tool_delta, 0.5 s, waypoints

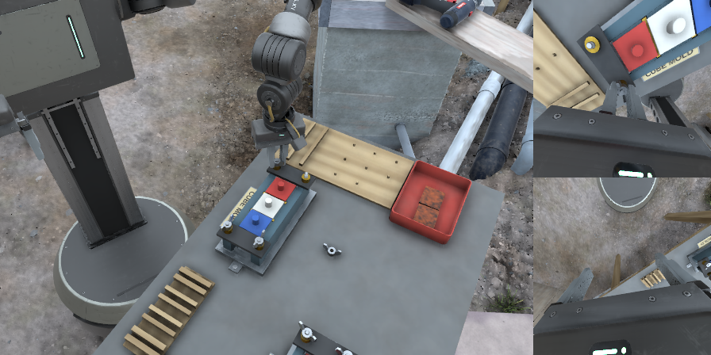R -452 579 514, 0 100 0, 85 0 53, 110. L 30 780 711, 0 100 0, -97 0 -26, 16. Base. Camera 1716, 1 76 64, 100 -1 0

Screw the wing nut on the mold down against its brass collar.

R500500500 L500500500500500500520 B500500500
